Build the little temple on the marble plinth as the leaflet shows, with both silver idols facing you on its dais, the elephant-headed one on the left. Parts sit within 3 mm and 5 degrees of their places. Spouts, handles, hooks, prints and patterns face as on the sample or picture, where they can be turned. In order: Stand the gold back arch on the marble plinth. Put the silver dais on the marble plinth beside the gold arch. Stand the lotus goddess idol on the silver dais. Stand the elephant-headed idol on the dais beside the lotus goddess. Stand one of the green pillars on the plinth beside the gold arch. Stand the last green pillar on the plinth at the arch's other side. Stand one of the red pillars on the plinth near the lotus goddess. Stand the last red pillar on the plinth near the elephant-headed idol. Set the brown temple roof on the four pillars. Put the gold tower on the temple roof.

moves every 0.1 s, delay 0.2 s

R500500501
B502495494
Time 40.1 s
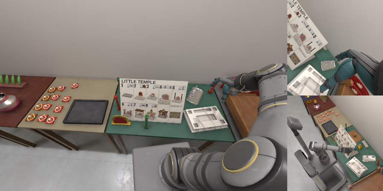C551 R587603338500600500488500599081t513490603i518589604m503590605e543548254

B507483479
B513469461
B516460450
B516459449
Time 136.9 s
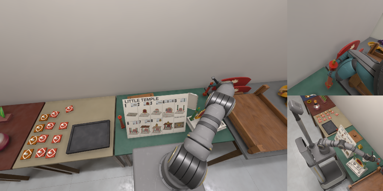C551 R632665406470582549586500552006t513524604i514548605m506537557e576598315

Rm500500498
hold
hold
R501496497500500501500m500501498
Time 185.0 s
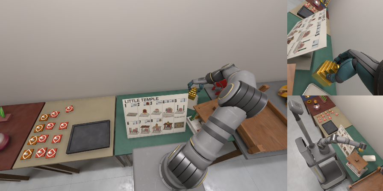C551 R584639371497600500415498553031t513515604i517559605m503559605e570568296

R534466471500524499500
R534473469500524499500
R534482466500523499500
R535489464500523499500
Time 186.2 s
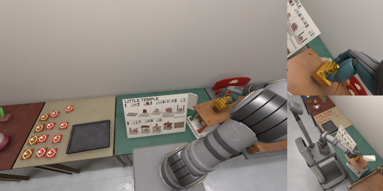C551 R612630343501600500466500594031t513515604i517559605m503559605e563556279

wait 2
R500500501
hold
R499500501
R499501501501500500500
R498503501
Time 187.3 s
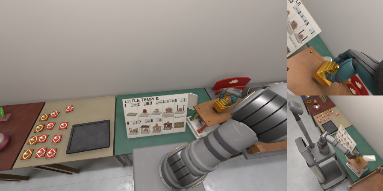C551 R612632343500600501466499594031t513515604i517559605m503559605e563556279

R500512500
R500514500
R500515500
R500513501
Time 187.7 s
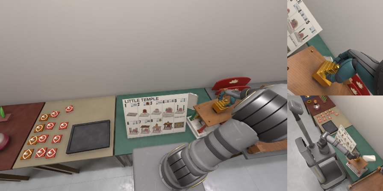C551 R612635343500600501466499594031t513515604i517559605m503559605e564557279

R500510501
R500506501
hold
hold
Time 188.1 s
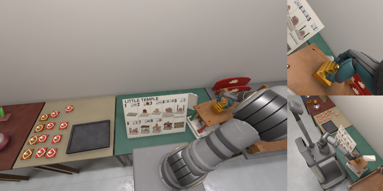C551 R612639343500600501466499594031t513515604i517559605m503559605e566558280

hold
Rt501509499i500494499m500497500
Rt501500500i500499500m500499500
Rt500499500i500501500m500501500
Rt500499500i500502500m500502500
Rt500498500i500502500m500502500
Rt500497500i500503500m500503500
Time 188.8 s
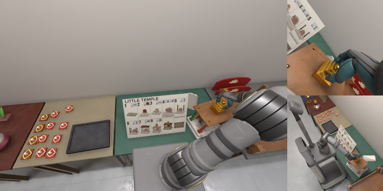C551 R612640343500600501466499594035t513513605i517561606m503561605e566558280

Rt500492500i500509500m500511500
Rt500488500i500514500m500515500
Rt500485500i500517500m500519500
Rt500491500m500512500
hold
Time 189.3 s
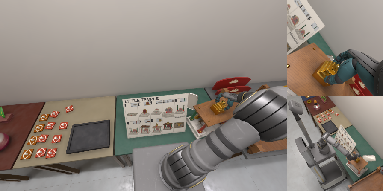C551 R612640343500600501466499594056t513504605i517572606m503573605e566558280

hold
R500497500
R500491501
R500480501
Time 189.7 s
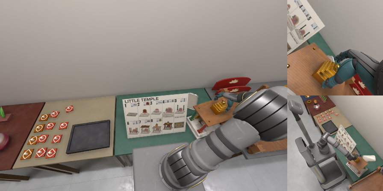C551 R612640343500600501466499594072t512497605i517581606m503582605e566558280

R500467501
R501456498
R503450494
R508454484
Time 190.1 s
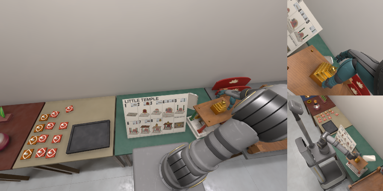C551 R612631343500600501466499594072t512497605i517581606m503582605e563556279

R514465471
R519478461
R522487455
R520494459
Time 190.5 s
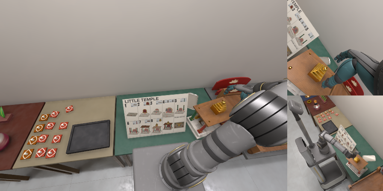C551 R616619335501600501466499594072t512497605i517581606m503582605e560554276

R516497468
R510499480
hold
hold
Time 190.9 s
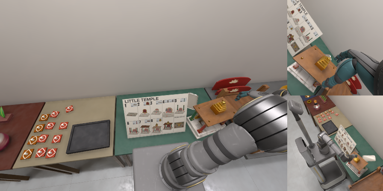C551 R621617324500600501466499594072t512497605i517581606m503582605e561554273

hold
hold
hold
hold
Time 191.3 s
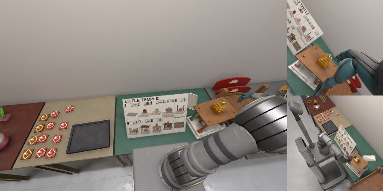C551 R622617323500600501466499594072t512497605i517581606m503582605e561554273

hold
hold
hold
hold
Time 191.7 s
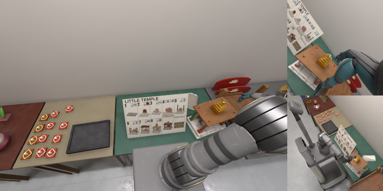C551 R622617323500600501466499594072t512497605i517581606m503582605e561554273

hold
hold
hold
hold
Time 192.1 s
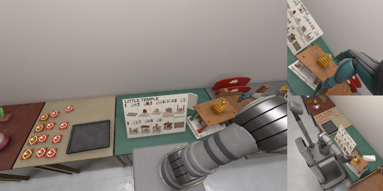C551 R622617323500600501466499594072t512497605i517581606m503582605e561554273

done
